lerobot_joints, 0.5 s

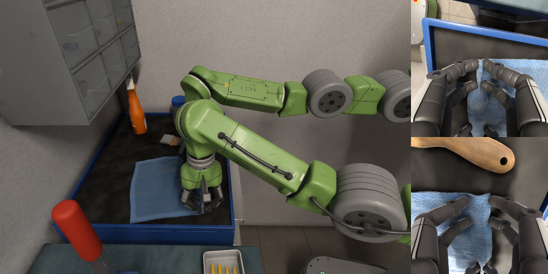R joints -10 57 23 20 139 119 -49, 709 -83 15, 7 1 -100, -94 -33 -7, 26, tips 18 -22 145, 18 20 145, -18 21 145, -18 -20 145. L joints -12 43 29 39 123 144 -25, 654 72 15, 0 0 -100, 94 34 0, 1, tips 19 10 145, 18 -8 144, -18 -8 144, -18 9 144. Torso joints 636. Camera 561 414 502, 18 -77 -61, -98 -22 -1
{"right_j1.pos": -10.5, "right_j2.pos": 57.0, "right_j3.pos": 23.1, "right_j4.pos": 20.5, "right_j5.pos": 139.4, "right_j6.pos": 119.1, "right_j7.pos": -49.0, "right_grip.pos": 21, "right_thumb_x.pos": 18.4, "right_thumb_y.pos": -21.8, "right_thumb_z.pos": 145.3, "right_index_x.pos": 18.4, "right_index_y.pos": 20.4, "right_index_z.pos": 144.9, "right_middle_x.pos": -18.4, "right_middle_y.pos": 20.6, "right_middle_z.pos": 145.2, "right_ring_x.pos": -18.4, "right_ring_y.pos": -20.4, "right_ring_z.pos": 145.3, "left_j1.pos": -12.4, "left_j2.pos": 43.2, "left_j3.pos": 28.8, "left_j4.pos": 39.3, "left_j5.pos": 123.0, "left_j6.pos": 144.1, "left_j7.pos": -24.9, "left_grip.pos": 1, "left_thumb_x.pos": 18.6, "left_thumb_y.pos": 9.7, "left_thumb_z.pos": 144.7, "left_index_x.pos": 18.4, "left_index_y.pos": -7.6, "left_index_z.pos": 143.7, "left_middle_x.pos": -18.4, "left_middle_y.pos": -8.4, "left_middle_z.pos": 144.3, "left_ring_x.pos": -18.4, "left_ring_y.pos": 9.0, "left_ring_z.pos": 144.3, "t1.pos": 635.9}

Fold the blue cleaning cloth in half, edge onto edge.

{"right_j1.pos": -10.6, "right_j2.pos": 62.3, "right_j3.pos": 16.6, "right_j4.pos": 19.3, "right_j5.pos": 141.5, "right_j6.pos": 115.3, "right_j7.pos": -46.8, "right_grip.pos": 0, "right_thumb_x.pos": 18.4, "right_thumb_y.pos": -2.1, "right_thumb_z.pos": 139.5, "right_index_x.pos": 18.4, "right_index_y.pos": -4.1, "right_index_z.pos": 136.9, "right_middle_x.pos": -18.4, "right_middle_y.pos": -4.5, "right_middle_z.pos": 136.5, "right_ring_x.pos": -18.4, "right_ring_y.pos": 3.9, "right_ring_z.pos": 136.8, "left_j1.pos": -12.3, "left_j2.pos": 43.3, "left_j3.pos": 28.6, "left_j4.pos": 39.2, "left_j5.pos": 123.2, "left_j6.pos": 144.0, "left_j7.pos": -24.9, "left_grip.pos": 0, "left_thumb_x.pos": 18.4, "left_thumb_y.pos": -2.8, "left_thumb_z.pos": 138.3, "left_index_x.pos": 18.4, "left_index_y.pos": 9.8, "left_index_z.pos": 135.2, "left_middle_x.pos": -18.4, "left_middle_y.pos": 10.3, "left_middle_z.pos": 134.9, "left_ring_x.pos": -18.4, "left_ring_y.pos": -9.1, "left_ring_z.pos": 134.9, "t1.pos": 635.7}
